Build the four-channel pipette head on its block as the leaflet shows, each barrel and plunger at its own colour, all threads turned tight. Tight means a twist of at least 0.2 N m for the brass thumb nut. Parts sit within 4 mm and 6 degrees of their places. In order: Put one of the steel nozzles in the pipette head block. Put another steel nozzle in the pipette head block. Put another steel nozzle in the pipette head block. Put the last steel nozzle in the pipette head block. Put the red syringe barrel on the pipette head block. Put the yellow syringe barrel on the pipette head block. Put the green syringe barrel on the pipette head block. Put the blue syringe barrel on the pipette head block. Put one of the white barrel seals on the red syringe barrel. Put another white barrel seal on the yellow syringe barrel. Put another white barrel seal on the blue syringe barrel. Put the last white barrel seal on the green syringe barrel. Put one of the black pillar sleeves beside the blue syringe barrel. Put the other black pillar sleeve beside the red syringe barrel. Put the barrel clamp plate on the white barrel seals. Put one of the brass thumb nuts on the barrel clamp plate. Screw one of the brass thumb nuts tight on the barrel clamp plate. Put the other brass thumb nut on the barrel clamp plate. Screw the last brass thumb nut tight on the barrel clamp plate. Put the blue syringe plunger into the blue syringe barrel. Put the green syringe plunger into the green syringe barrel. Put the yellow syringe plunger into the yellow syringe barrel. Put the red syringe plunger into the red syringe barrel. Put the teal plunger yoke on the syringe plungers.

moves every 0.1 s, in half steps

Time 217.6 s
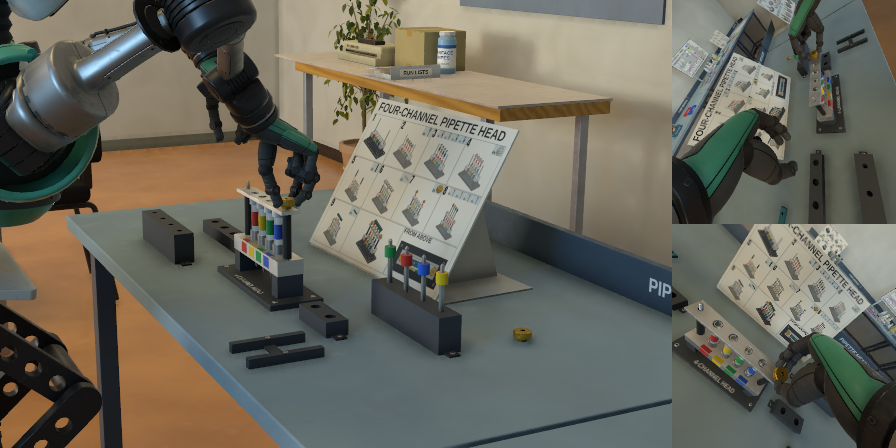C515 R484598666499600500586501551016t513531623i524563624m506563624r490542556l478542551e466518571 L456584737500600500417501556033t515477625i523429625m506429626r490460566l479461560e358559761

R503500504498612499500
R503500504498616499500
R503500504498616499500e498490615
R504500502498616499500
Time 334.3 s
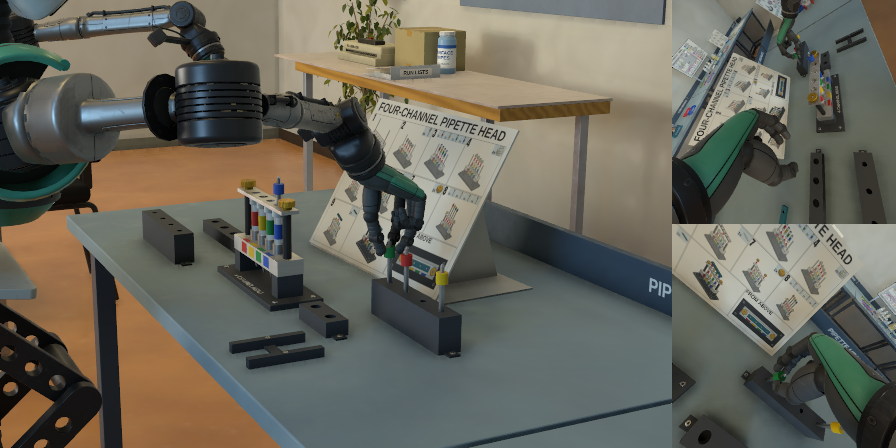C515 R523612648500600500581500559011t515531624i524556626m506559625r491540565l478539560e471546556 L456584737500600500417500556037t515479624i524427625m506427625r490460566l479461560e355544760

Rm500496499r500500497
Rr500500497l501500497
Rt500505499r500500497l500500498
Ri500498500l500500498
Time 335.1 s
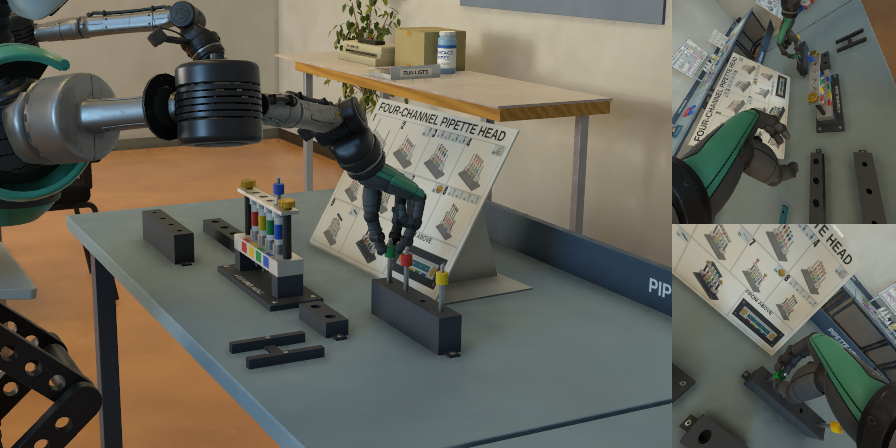C515 R523611648500600500581500559010t516533624i524557625m507559626r490540561l479540555e471545556 L456584737500600500417500556037t515479624i524427625m506427625r490460566l479461560e355544760

R497436501
R497432501
R495426506
R489426514500498500500e497472510
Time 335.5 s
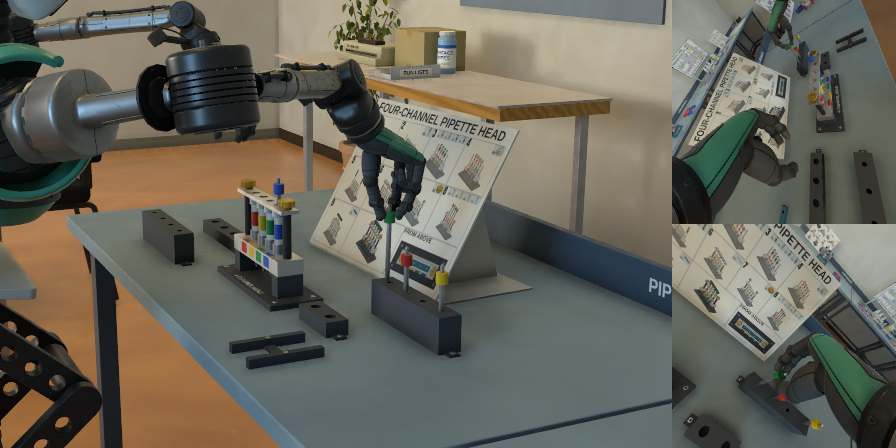C515 R523597649500600500581500559010t516533624i524557625m507559626r490540561l479540555e470541555 L456584737500600500417500556037t515479624i524427625m506427625r490460566l479461560e355544760

R474428536
R459430558500496500500t499505499r500501500
R450432571500494500500
R446434574e508460553
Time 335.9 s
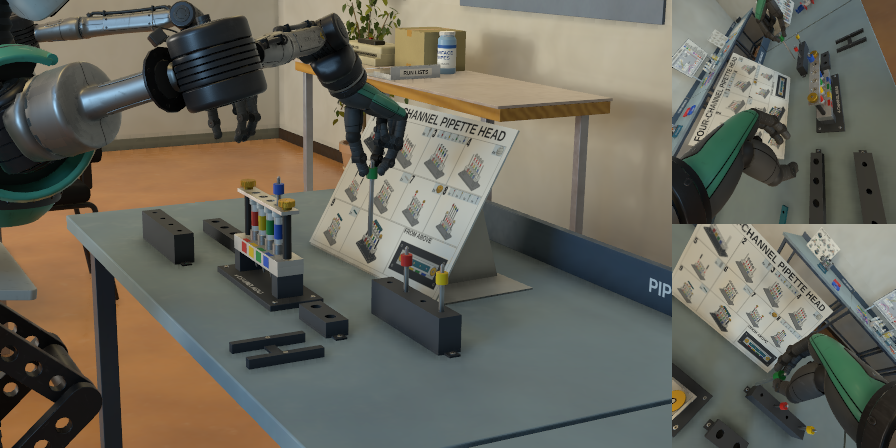C515 R516582659501600500579499561010t515533625i524557625m507559626r490541561l479540555e471534562 L456584737500600500417500556037t515479624i524427625m506427625r490460566l479461560e355544760

R444436573500496500500e503454557
R440438573500494500500
R426448564499494502500
R413460555499496502500
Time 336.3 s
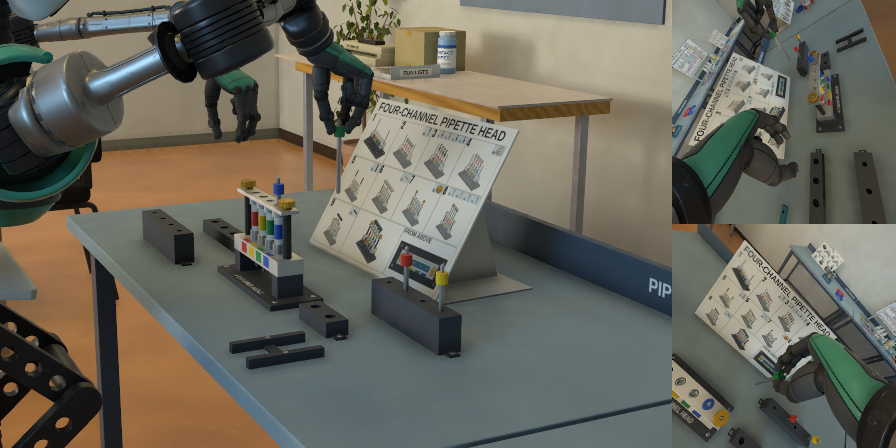C515 R502570674500600500577500563010t515533625i524557625m507559626r490541561l479540555e471525573 L456584737500600500417500556037t515479624i524427625m506427625r490460566l479461560e355544760

R402478541500496500500e490468531
R397494530e489472522
R411512519500496500500e493482514
R431526513
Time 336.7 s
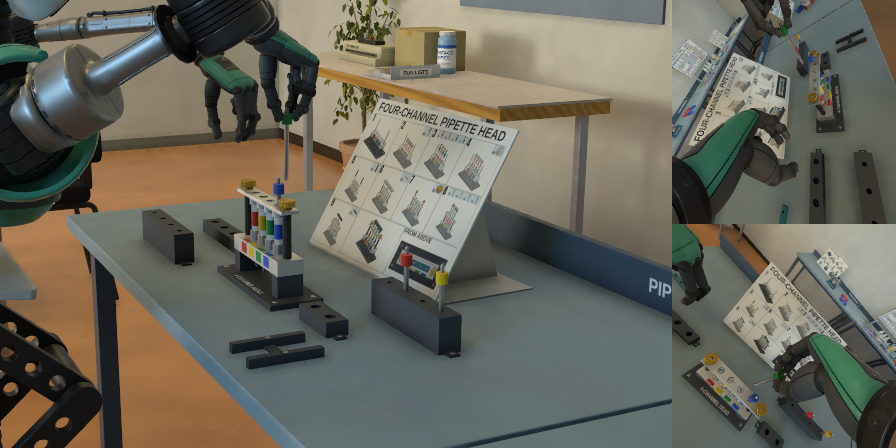C515 R482568681501600500576499565010t515533625i524557625m507559626r490541561l479540555e469520578 L456583737500600500417500556037t515479624i524427625m506427625r490460566l479461560e355544760

R463536507
R488532503
R500518500
hold
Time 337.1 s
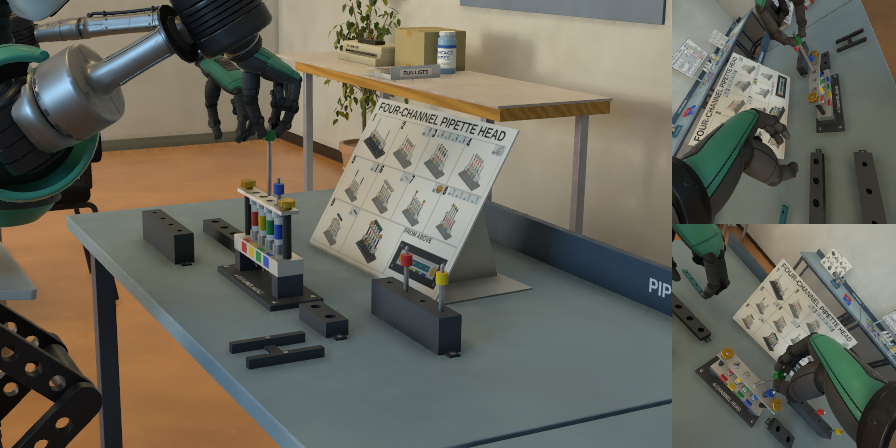C515 R477574682500600500575500566010t515533625i524557625m507559626r490541561l479540555e470521580 L456584737500600500417500556037t515479624i524427625m506427625r490460566l479461560e355544760

hold
hold
hold
hold
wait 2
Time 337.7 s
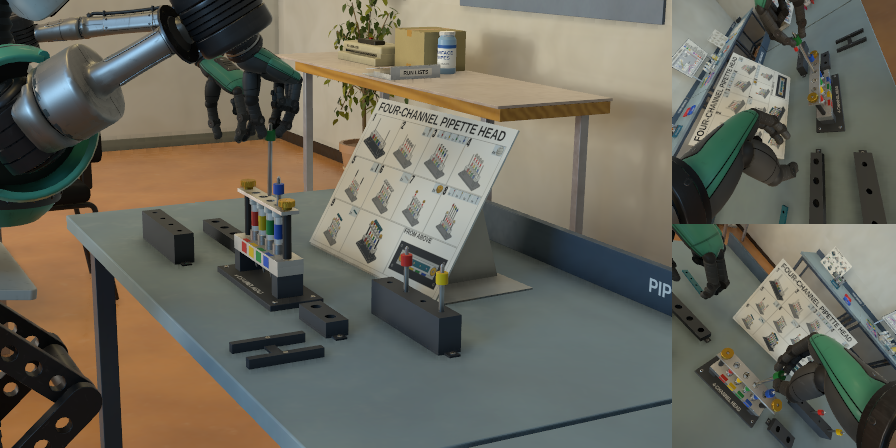C515 R478574682500600500575500566010t515533625i524557625m507559626r490541561l479540555e470521580 L456584737500600500417500556037t515479624i524427625m506427625r490460566l479461560e355544760

hold
R498504499501500498500
R497508496500500496500
R497510496
R500510500
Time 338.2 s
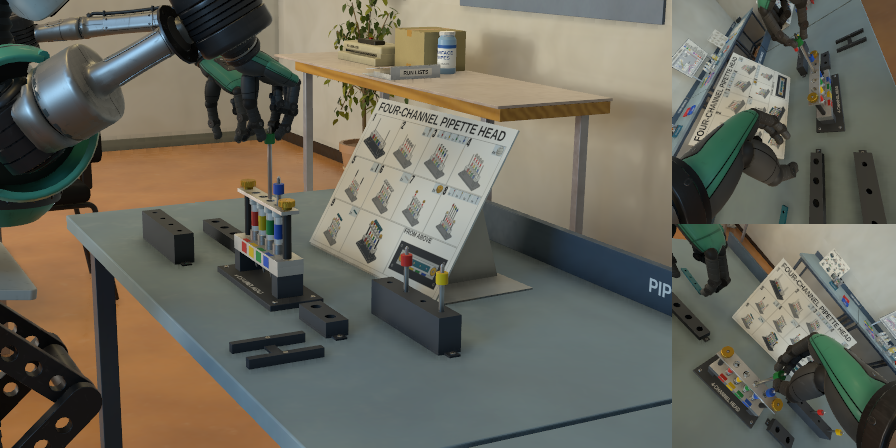C515 R477575681502600500575498566010t515533625i524557625m507559626r490541561l479540555e470521580 L456584737500600500417500556037t515479624i524427625m506427625r490460566l479461560e355544760

R500512500
R500512500
hold
hold
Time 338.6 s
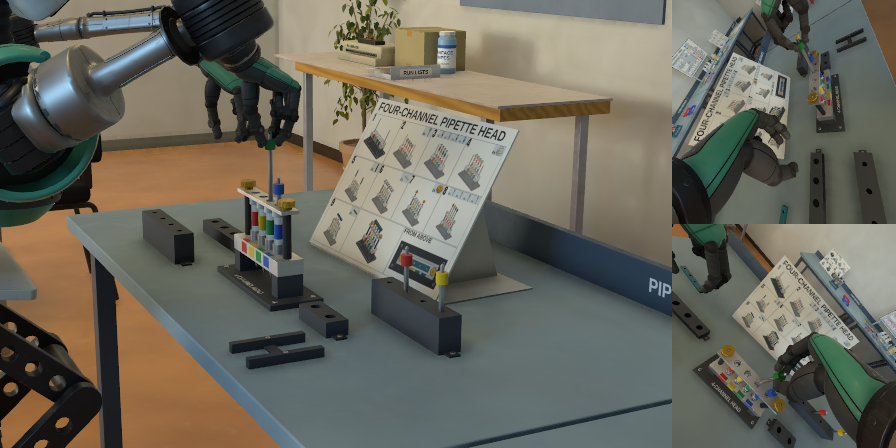C515 R477577682502600500575498566010t515533625i524557625m507559626r490541561l479540555e470522580 L456584737500600500417500556037t515479624i524427625m506427625r490460566l479461560e355544760

hold
hold
hold
hold
Ri500499500m499495498
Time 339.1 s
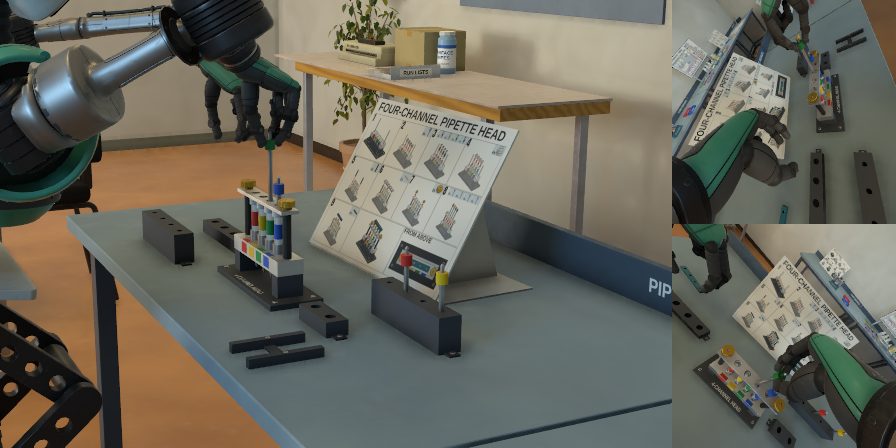C515 R477577682502600500575498566010t515533625i524557625m507559626r490541561l479540555e470522580 L456584737500600500417500556037t515479624i524427625m506427625r490460566l479461560e355544760

hold
hold
hold
hold
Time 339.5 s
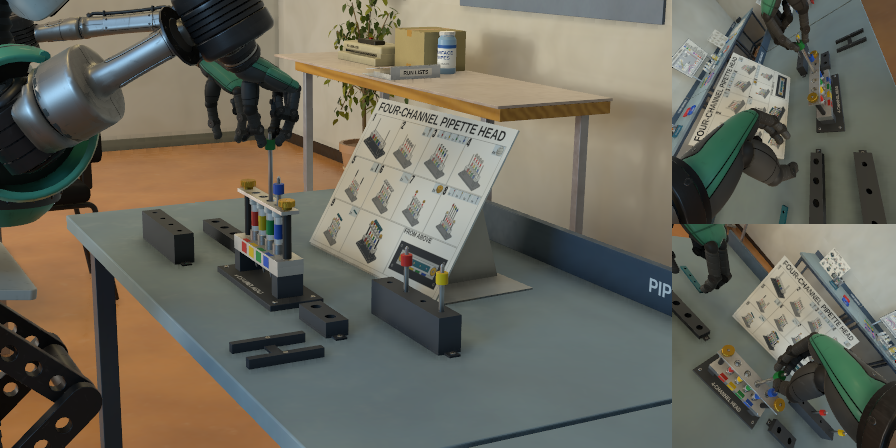C515 R477577682502600500575498566009t515533625i524557626m506559626r490541561l479540555e470522580 L456584737500600500417500556037t515479624i524427625m506427625r490460566l479461560e355544760

R500518500
R500538500e505506504
R500552500
R500554500
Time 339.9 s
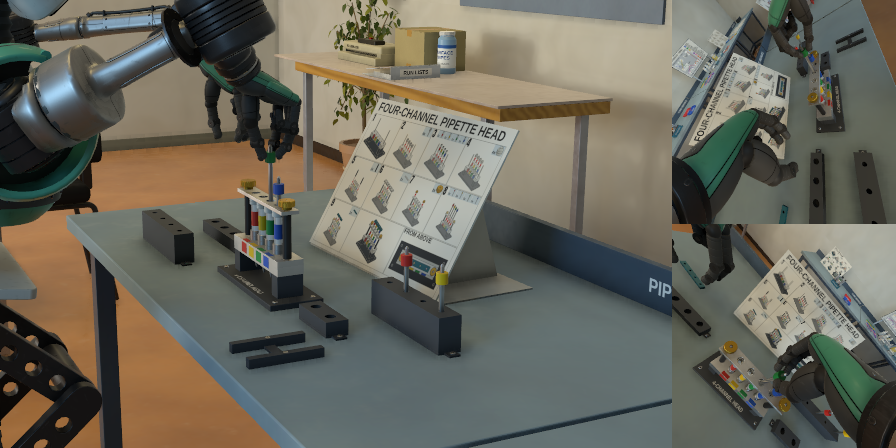C515 R477584682502600500575498566009t515533625i524557626m506559626r490541561l479540555e471523581 L456584737500600500417500556037t515479624i524427625m506427625r490460566l479461560e355544760

R501550498
R501540498
R500526500
R500518500
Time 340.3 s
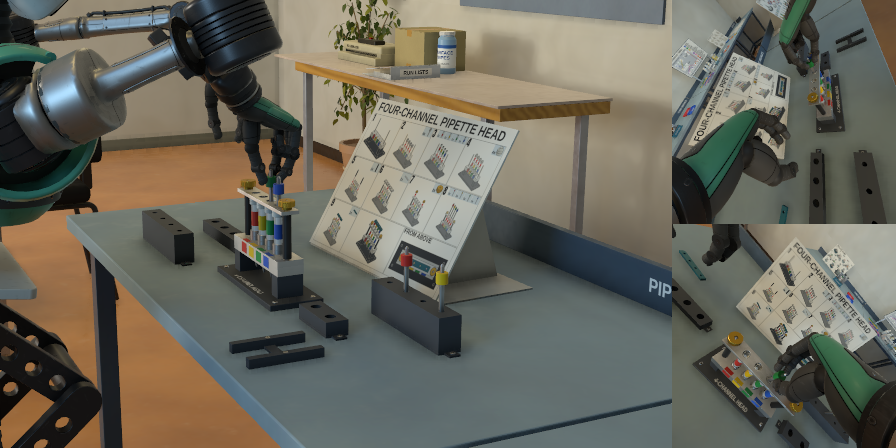C515 R477593682502600500575498566009t515533625i524557626m506559626r490541561l479540555e473527582 L456584737500600500417500556037t515479624i524427625m506427625r490460566l479461560e355544760

R500508500
hold
hold
Rt499502499m500498499
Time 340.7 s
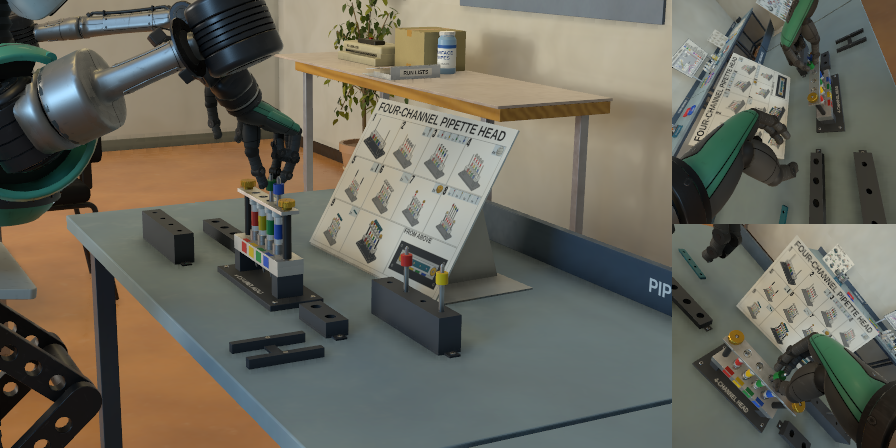C515 R477594682502600500575498566009t515533625i524557626m506559626r490541561l479540555e473527582 L456584737500600500417500556037t515479624i524427625m506427625r490460566l479461560e355544760

Rt500501500i500499500m500499500
Rt500499500i500501500m500501500
Rt500498500i500502500m500502500
Rt500498500i500503500m500503500
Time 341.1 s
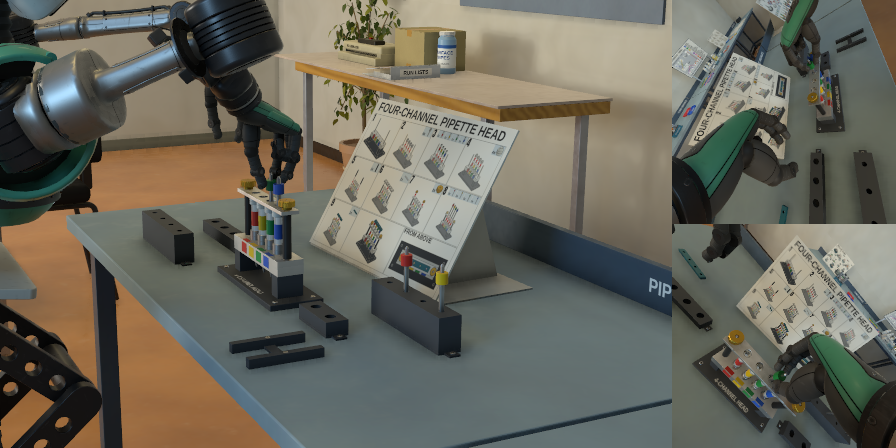C515 R477594682502600500575498566013t515531625i524558626m506560626r490541561l479540555e473527582 L456584737500600500417500556037t515479624i524427625m506427625r490460566l479461560e355544760

Rt500497500i500504500m500503500
Rt500493500i500511500m500508500r500500502l500500502
Rm500508500
Rr500500502l500499502
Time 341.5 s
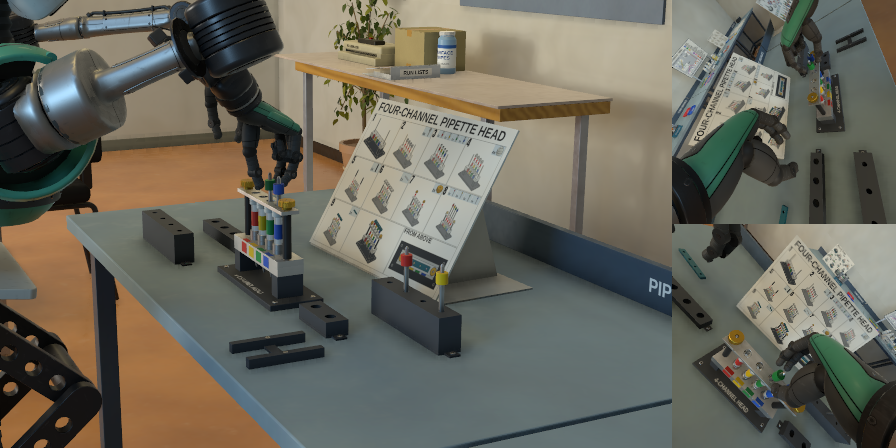C515 R477594682502600500575498566028t515525625i524568626m506568626r490541563l479540557e473527582 L456584737500600500417500556037t515479624i524427625m506427625r490460566l479461560e355544760

Rt500499500r500500502l500500502
hold
Rr500500502l500500502
R498488499
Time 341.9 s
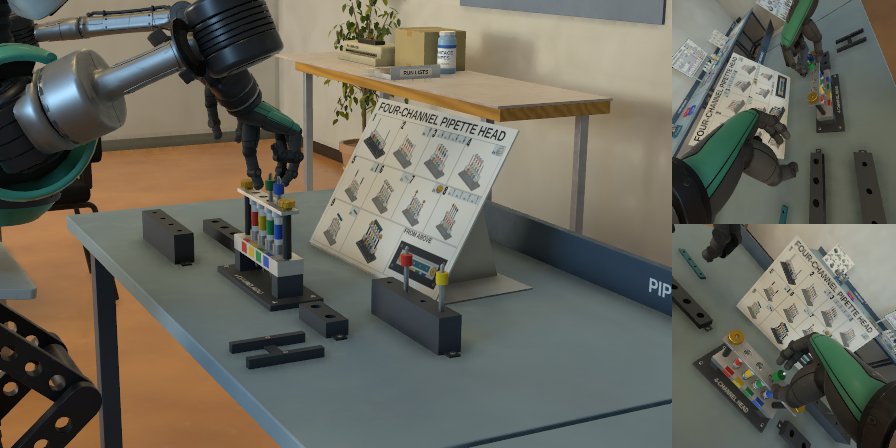C515 R477594682502600500575498566030t515524625i524569626m506570626r490541565l478539559e473527582 L456584737500600500417500556037t515479624i524427625m506427625r490460566l479461560e355544760

R498466499r500499501e490482497
R503446495
R511436487500502500500
R529452467500504500500
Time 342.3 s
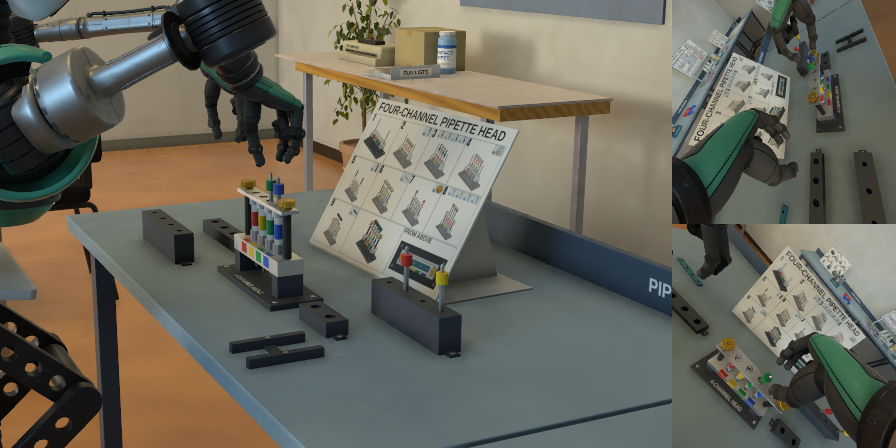C515 R479583680502600500576498565030t515524625i524569626m506570626r490540566l478539560e471524579 L456584737500600500417500556037t515479624i524427625m506427625r490460566l479461560e355544760

R552484443500506500500
R569510422499508502500e492526425
R576520417499510502500e488528423
R576522417500510500500e487534427
